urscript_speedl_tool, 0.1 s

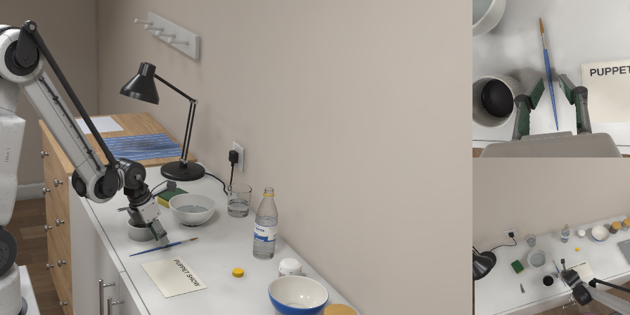R -162 890 1635, 36 90 23, 54 0 -84, 28. Camera 925, 2 36 93, 100 -6 0

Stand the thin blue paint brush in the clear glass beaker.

speedl(in_tool([0.000, 0.000, 0.000, 0.00, 0.00, 0.00]), a=5)
rq_move(198)
